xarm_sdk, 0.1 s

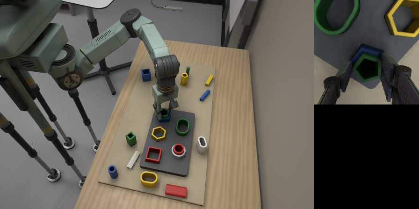R 660 -71 75, 0 1 -100, -83 -56 -1, 44. Base. Camera 724 -618 820, -10 61 -79, 98 17 0
arm.set_servo_cartesian([660.1, -70.7, 75.0, -179.6, 0.2, -56.1])
arm.set_gripper_position(310)
base.move(0.0, 0.0, 0.0)

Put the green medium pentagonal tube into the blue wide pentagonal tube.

arm.set_servo_cartesian([660.1, -70.8, 74.1, -179.6, 0.3, -56.1])
arm.set_gripper_position(403)
